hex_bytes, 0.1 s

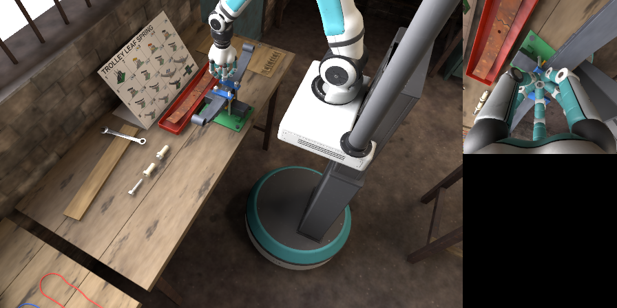R -35 890 933, 0 100 0, 72 0 -70, 13, tips 0 -15 145, 15 -5 146, 9 12 146, -9 11 145, -13 -5 145. Base. Camera 1923, 0 85 53, 100 0 0

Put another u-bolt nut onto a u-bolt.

7FF800827800800800FF7800800800800800800800800800800800800800800800800800800
